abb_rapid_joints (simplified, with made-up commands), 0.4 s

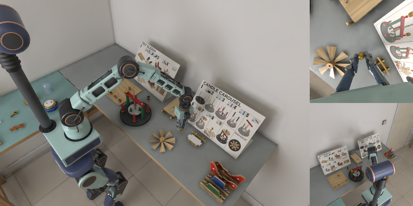R joints 18 54 -20 78 20 52 -114, 545 -297 57, -1 0 -100, 95 -32 0, 24. Torso joints 390. Base. Camera -143 -784 1148, 47 50 -73, 73 -68 0
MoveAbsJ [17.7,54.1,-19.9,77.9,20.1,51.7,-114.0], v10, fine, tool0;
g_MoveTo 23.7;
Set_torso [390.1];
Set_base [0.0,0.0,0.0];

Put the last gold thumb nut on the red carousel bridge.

MoveAbsJ [13.9,39.8,-18.0,88.7,13.9,54.1,-121.8], v300, fine, tool0;
g_MoveTo 18.0;
Set_base [-0.1,0.0,0.0];
